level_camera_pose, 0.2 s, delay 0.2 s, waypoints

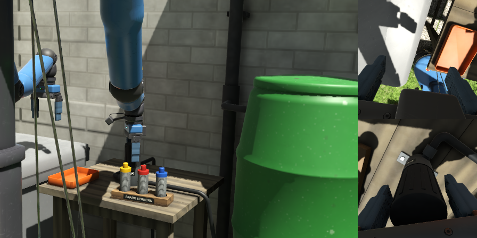R -155 388 1520, 0 100 0, -30 0 95, 80. L -500 266 1605, 0 100 0, 94 0 -34, 94. Base. Camera 1297, 1 16 99, 100 -4 0
R461597630500600500470500595080 L375567651500600500594500466094 B500500500

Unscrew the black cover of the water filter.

R461597630500600500471500596080
